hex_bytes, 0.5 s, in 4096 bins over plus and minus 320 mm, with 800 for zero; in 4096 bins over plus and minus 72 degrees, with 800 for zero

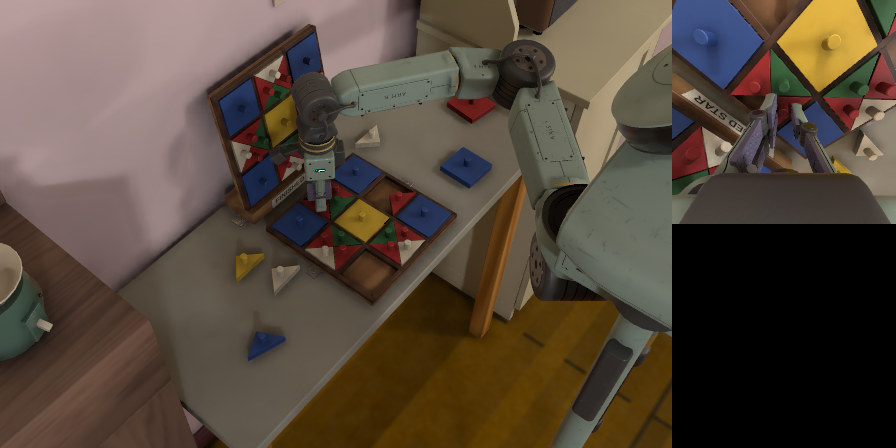R -44 1090 956, 0 100 0, 11 0 -99, 18. Base. Camera 1133, -1 77 63, 100 1 0

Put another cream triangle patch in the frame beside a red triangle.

7F680C792800800800DA3800800800
